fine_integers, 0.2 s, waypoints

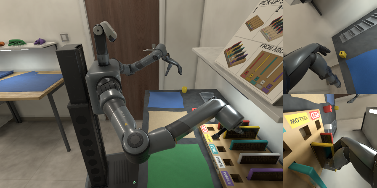R 655 -375 881, 70 -10 -71, 17 98 3, 6, tips 17 35 123, 24 57 125, 6 57 124, -14 43 56. L 549 258 952, 0 0 -100, -100 0 0, 96, tips 17 13 122, 29 -106 123, 6 -107 125, -18 -107 121. Base. Camera 140 -881 1379, 11 89 -45, 99 -15 -5
65534,-37498,88083,2196,23533,-469,570,1701,3451,12284,2437,5682,12463,560,5660,12431,-1355,4271,5640,54890,25761,95179,22215,-22201,-12,9600,1686,1262,12197,2906,-10596,12350,560,-10688,12459,-1799,-10703,12099,0,0,0

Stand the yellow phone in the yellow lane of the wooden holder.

65471,-37427,87729,2191,23520,-476,0,2225,6444,10888,2336,3872,11662,560,4260,11651,-1346,4280,5642,54864,25779,95189,22216,-22201,-5,9600,1683,1261,12197,2906,-10595,12350,560,-10686,12460,-1799,-10704,12098,-2,-2,-4
